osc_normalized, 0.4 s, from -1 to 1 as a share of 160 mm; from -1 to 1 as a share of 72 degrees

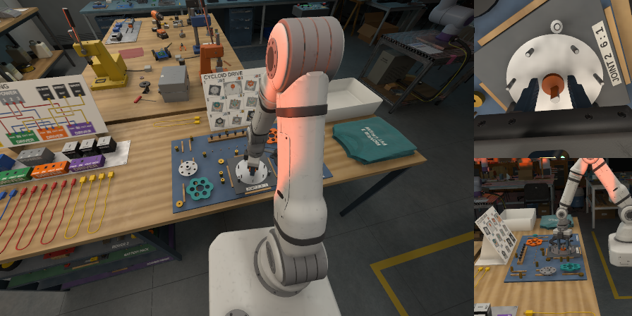R 450 15 35, 0 0 -100, -96 29 0, 44. Base. Head -6 52. Camera -2 142 708, 61 -7 -79, -11 -99 0

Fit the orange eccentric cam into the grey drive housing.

[-0.005, -0.002, 0.075, 0.000, 0.000, 0.000, 0.20, 0.000, 0.000, 0.000, 0.000, 0.000]
